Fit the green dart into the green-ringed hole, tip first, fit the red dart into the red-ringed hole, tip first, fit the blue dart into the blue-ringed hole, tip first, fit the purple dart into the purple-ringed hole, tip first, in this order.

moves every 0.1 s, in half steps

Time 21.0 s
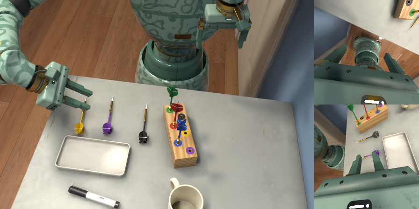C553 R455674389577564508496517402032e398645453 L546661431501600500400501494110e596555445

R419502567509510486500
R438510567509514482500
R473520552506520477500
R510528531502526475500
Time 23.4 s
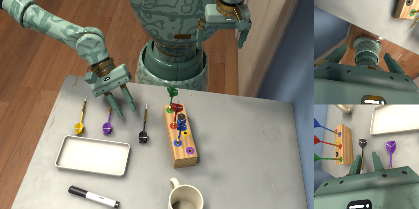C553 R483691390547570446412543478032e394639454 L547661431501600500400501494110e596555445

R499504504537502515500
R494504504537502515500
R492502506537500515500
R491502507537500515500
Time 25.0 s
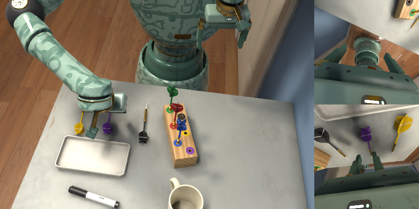C553 R470693395506587548400505504032e418630421 L547661431501600500400501494110e596555445

R486500504524498511500
R491498501517498506500
R496498501509500503500
R497500501
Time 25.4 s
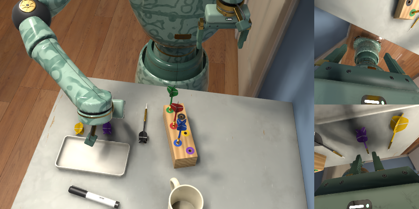C553 R468692395502582557400500503032e423630418 L547661431501600500400501494110e596555445

hold
hold
hold
R499510510
R499522521
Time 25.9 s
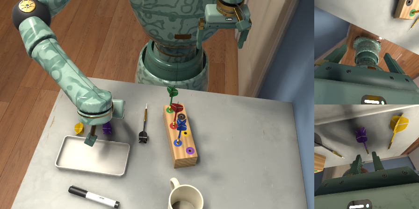C553 R468693395502582557400500504032e423630418 L547661431501600500400501494110e596555445

R500530525
R500530525
R498528523
R500522517
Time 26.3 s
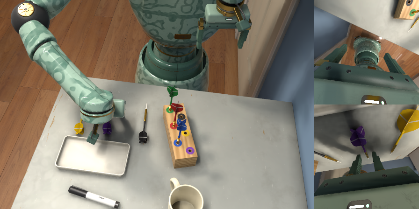C553 R468700401502582557400500503032e420634421 L547661431501600500400501494110e596555445

R500512511
hold
hold
R500498500500500500468
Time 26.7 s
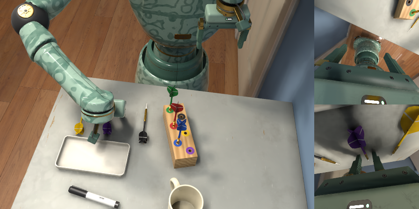C553 R468702402502582557400500504032e420635421 L547661431501600500400501494110e596555445

hold
hold
hold
hold
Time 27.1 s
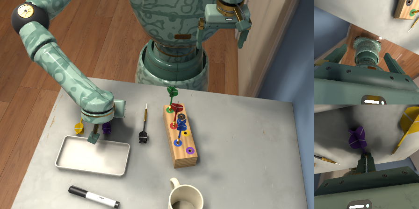C553 R468702402502582557400500504005e420635421 L547661431501600500400501494110e596555445

R502482501
R503464499499500502500
R504448489495500502500
R509440475488500504500
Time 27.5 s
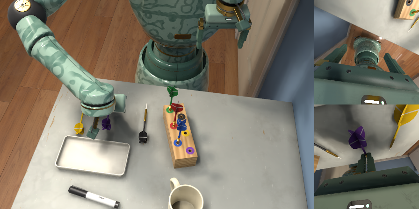C553 R468695401501583556400499504005e419631421 L547661431501600500400501494110e596555445

R516446459478500507500
R523458447471500511500
R523464440466502513500e521466482
R521464442464502513500
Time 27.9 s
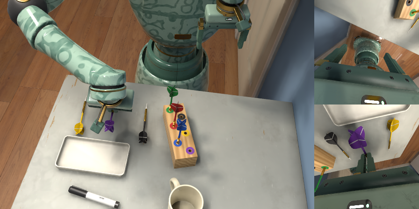C553 R473684388494594535401491506005e423624417 L547661431501600500400501494110e596555445

R522464444464504511500
R524464443464504511500
R525464441464504511500
R526464444464506511500
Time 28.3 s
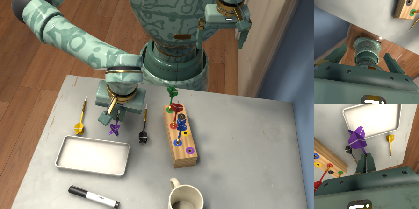C553 R478677375487599510402485512005e427618414 L547661431501600500400501494110e596555445

R527462442463506510500
R530466445465506509500
R536472447466508507500
R541478449466510507500
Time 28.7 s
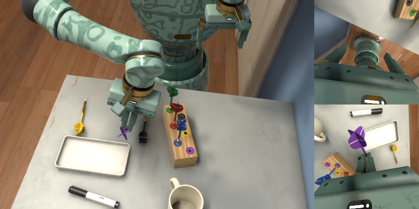C553 R485670363480597485404483522005e435615411 L547661431501600500400501494110e596555445

R546482453464512506500
R549488456464512506500
R552490461466514507500
R555490464466516507500
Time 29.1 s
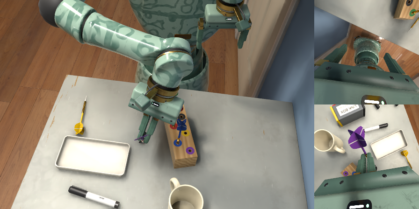C553 R496667353472589464408486536005e446613407 L547661431501600500400501494110e596555445

R559488470466516505500
R566484475468518506500
R570484482470520506500
R573486492470522506500
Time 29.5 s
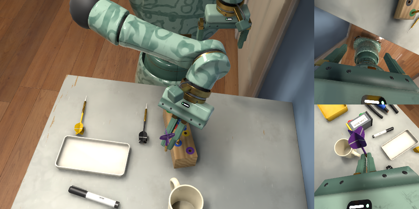C553 R511665348462577449415492552005e463612405 L547661431501600500400501494110e596555445

R580492507473526505500
R582502525475526504500
R569518545479520505500
R545530558483512507500
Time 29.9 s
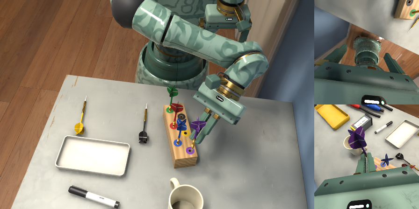C553 R526667355450566444425499566005e486613408 L547661431501600500400501494110e596555445

R518532546
R498528529497500501500
R490520516
R493510508
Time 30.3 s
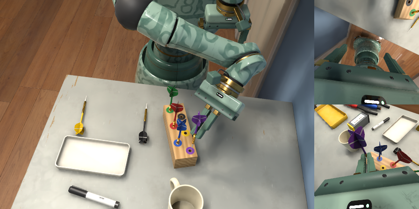C553 R527672360449564443425500567005e488615409 L547661431501600500400501494110e596555445

hold
hold
hold
R496508499
R494518500
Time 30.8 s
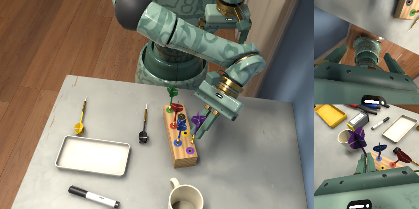C553 R526673361449564443425500567005e488616409 L547661431501600500400501494110e596555445

R496528501
R499534502
R499538502
R500538500
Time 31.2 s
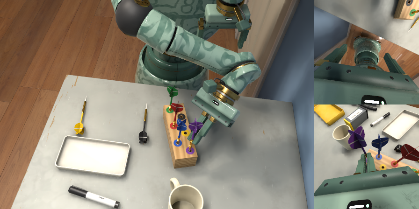C553 R526680361449564443426500567005e488620409 L547661431501600500400501494110e596555445

R500532500
R499524502
R499514502
R500506500500500500517
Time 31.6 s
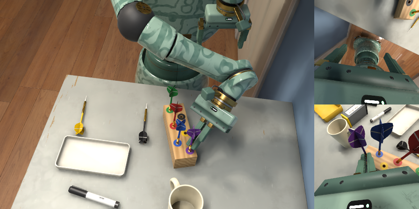C553 R526686361449564443425500567005e489624409 L547661431501600500400501494110e596555445

hold
R499502502
hold
hold
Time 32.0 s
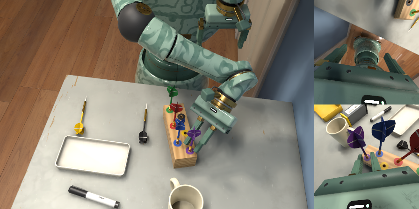C553 R526687361449564443425499567022e489625410 L547661431501600500400501494110e596555445

hold
hold
hold
R507488509
R517478517
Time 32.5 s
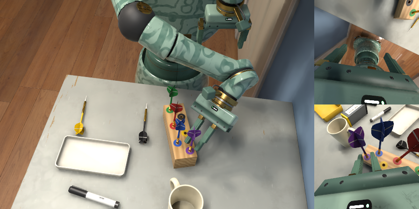C553 R527685362449564443425499567022e489624410 L547661431501600500400501494110e596555445

R535474510500490500500
R547474498500480500500
R552478484501474498500
R555484475501468498500
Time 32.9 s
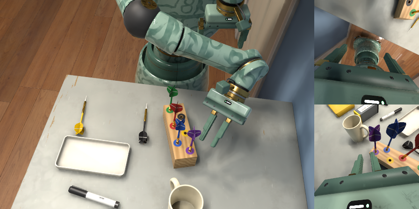C553 R537680360458565436416500554022e492622411 L547661431501600500400501494110e596555445

R555486471503466499500e509496503
R556486469503464499528
R555484471501466498500
R549486475501468498500
